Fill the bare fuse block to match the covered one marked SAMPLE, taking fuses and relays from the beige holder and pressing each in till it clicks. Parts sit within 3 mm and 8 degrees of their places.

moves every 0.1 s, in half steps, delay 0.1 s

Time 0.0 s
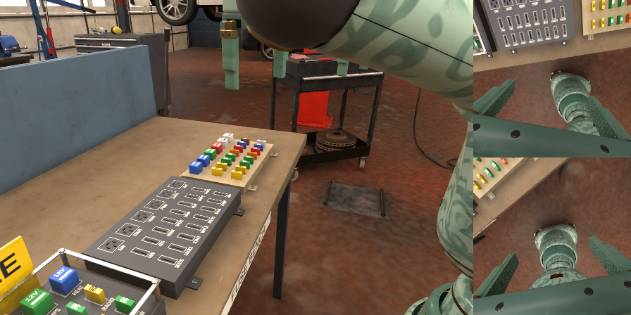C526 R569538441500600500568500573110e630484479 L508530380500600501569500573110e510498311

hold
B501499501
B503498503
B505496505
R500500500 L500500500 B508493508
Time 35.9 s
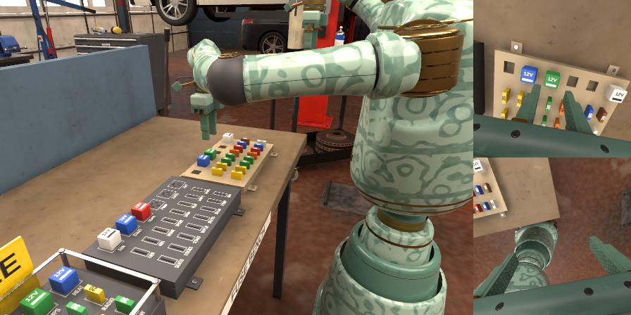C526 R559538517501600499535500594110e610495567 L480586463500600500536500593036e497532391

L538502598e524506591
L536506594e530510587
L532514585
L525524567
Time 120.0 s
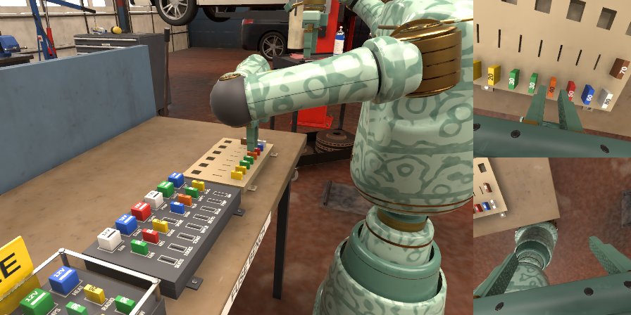C526 R559538517500600499535501594110e610495567 L510595459500600500536500593020e499541387

hold
L500500500
hold
L500500498
L500506498
L500514498
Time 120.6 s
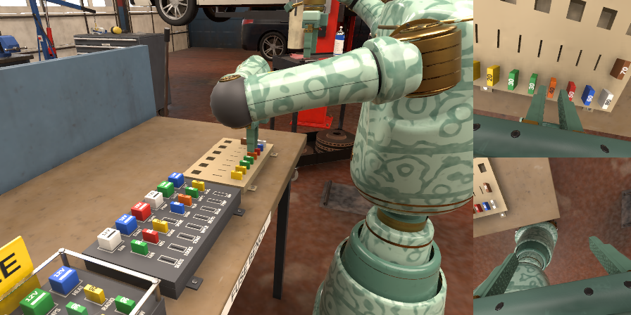C526 R559538517500600499535501594110e610495567 L510596459500600500536500593020e499541387

L500522500
L502524500
L502520500
L502514498
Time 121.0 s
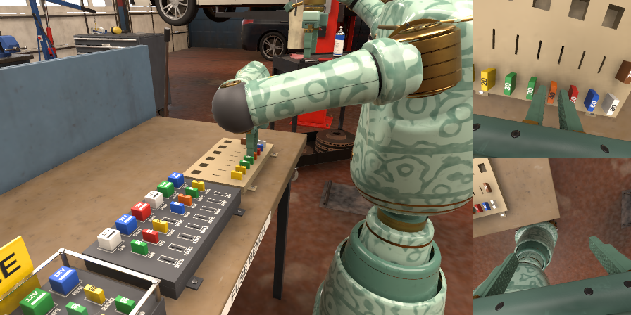C526 R559538517500600499535501594110e610495567 L509600459500600500536500593020e499544387

hold
hold
L500500500
L500500500500500500480
hold
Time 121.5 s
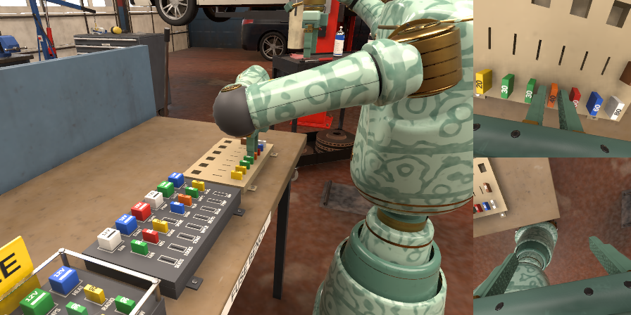C526 R559538517500600499535501594110e610495567 L509602458500600500536500593020e500545387

hold
hold
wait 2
L500482500
L500464500
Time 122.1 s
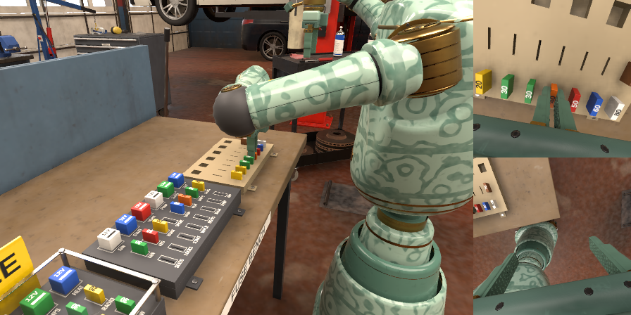C526 R559538517500600499535501594110e610495567 L509602459500600500536500593008e500545387

L500446496
L496434490e490460492
L489438470
L482452447
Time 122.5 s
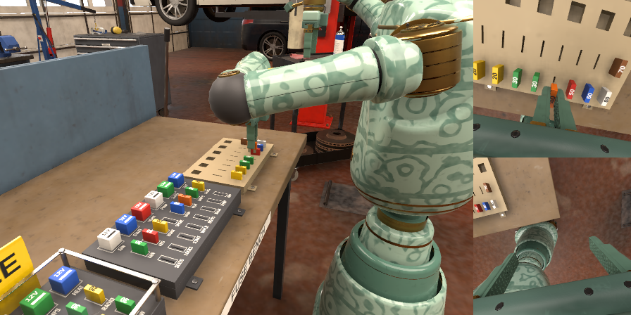C526 R559538517500600499535501594110e610495567 L509591458500600501536499593008e498538386

L473472425
L466486408
L464496400
L464500400e524506401
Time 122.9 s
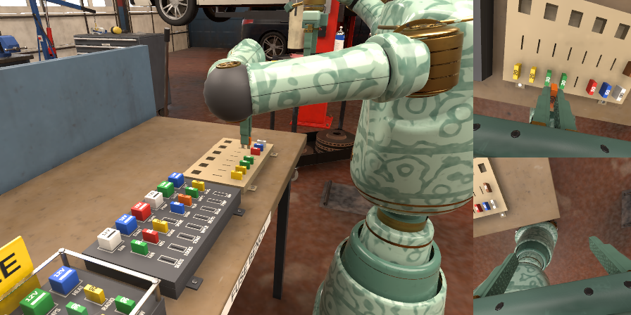C526 R559538517500600499535501594110e610495567 L503584443500600501536499593008e498533370

L464500398e532508405
L464500398
L462502398
L464502400
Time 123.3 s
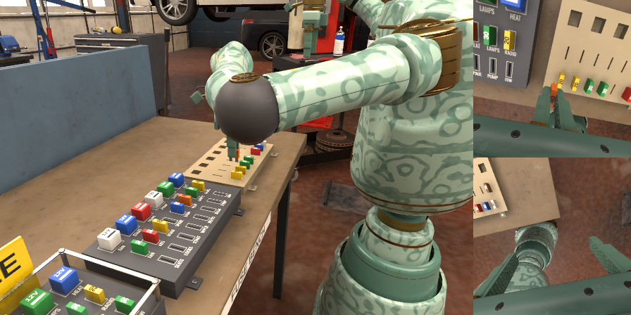C526 R559538517500600499535501594110e610495567 L495584422500600501536499593008e504534349

L464500400
L464500400
L464500400
L462498400
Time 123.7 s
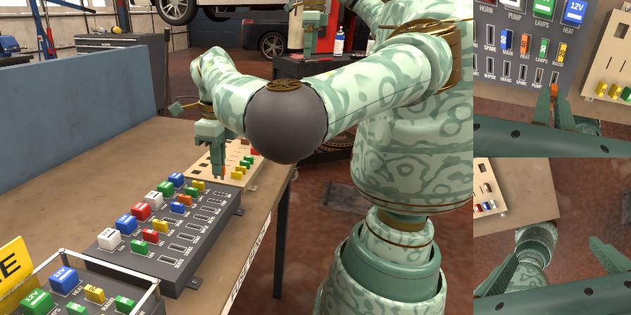C526 R559538517500600499535501594110e610495567 L488584403500600501536499593008e514532333

L464498400
L464500400
L464500400
L462500400
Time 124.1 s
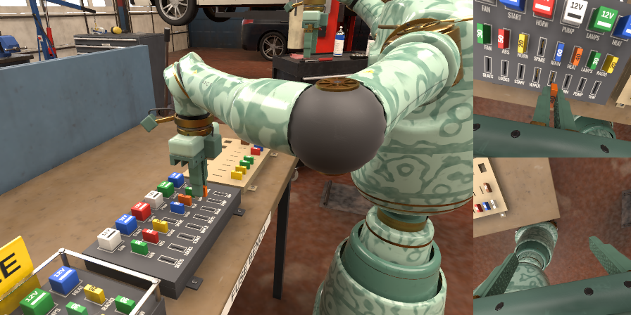C526 R559538517500600499535501594110e610495567 L479584379500600501536499593008e525530322

L464504404
L468510413
L477522431
L484532451
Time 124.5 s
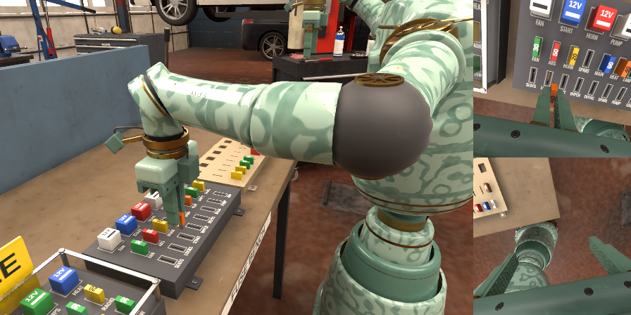C526 R559538517500600499535501594110e610495567 L471586358500600501536499593008e531528317

L491532472
L497526488
L500514496
hold
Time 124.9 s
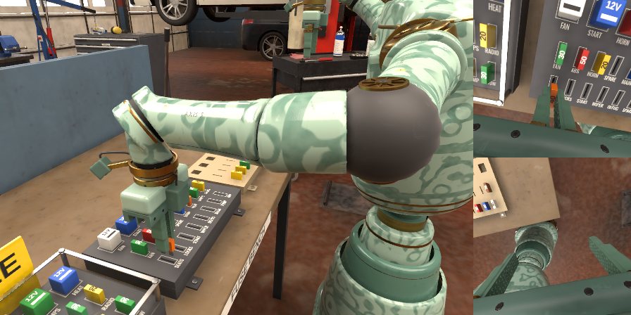C526 R559538517500600499535501594110e610495567 L469592351500600501536500593008e532529316

hold
L500506502
L500514504
L500518502
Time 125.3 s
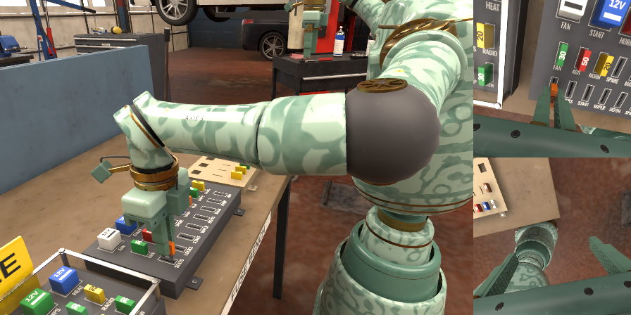C526 R559538517500600499535501594110e610495567 L469594351500600500536500593008e532529316

L502520500
L502520500
L502524500
L502522500
